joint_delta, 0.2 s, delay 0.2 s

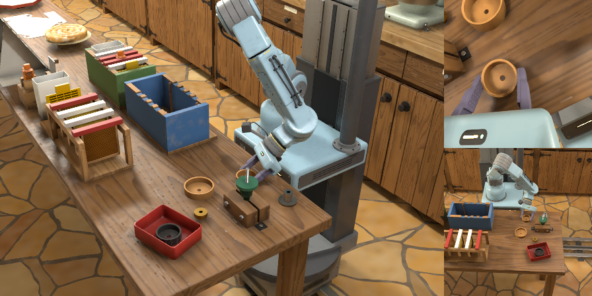R joints -13 38 55 141 -120 93 -47, 372 218 837, 70 -27 -66, -35 -94 1, 58. Torso joints 408. Base. Camera 1089 1165 1657, -47 -70 -53, -83 56 0

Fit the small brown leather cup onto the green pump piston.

R498500499498501500498486 B500500500
